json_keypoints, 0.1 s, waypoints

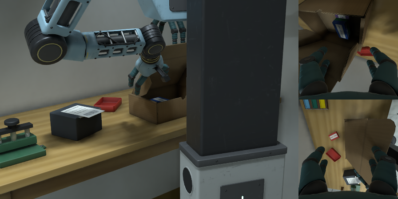R 509 -63 1056, 13 5 -99, -92 -37 -14, 110, tips 19 -63 131, 19 63 131, -19 63 131, -19 -63 131. L 415 36 944, 71 -16 -69, -18 90 -39, 100, tips 19 59 131, 19 -57 131, -19 -57 131, -19 58 131. Base. Camera -896 424 1274, 92 -27 -28, -29 -96 -2
{"right": {"points": [494.2, -69.3, 1174.5, 569.2, -39.3, 1064.6, 449.6, -86.9, 1046.8], "thumb": [18.6, -63.1, 131.3], "index": [18.6, 63.0, 131.1], "middle": [-18.6, 62.9, 131.1], "ring": [-18.6, -63.1, 131.0]}, "left": {"points": [330.0, 54.8, 1026.5, 404.1, 90.2, 920.4, 426.1, -17.8, 967.4], "thumb": [18.7, 58.9, 130.5], "index": [18.6, -57.1, 131.1], "middle": [-18.6, -57.3, 131.4], "ring": [-18.6, 57.6, 131.5]}, "base": [0.0, 0.0, 0.000]}

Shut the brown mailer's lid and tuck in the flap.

{"right": {"points": [493.2, -70.2, 1174.9, 568.3, -40.2, 1065.0, 448.8, -87.8, 1047.1], "thumb": [18.6, -63.2, 131.4], "index": [18.6, 63.4, 130.6], "middle": [-18.6, 63.3, 131.0]}, "left": {"points": [326.3, 53.5, 1031.0, 400.3, 89.1, 924.8, 422.4, -19.3, 971.9], "thumb": [18.7, 58.2, 130.9], "index": [18.6, -57.9, 131.2], "middle": [-18.6, -58.0, 131.2], "ring": [-18.6, 58.4, 131.7]}, "base": [-0.1, 0.1, 0.000]}
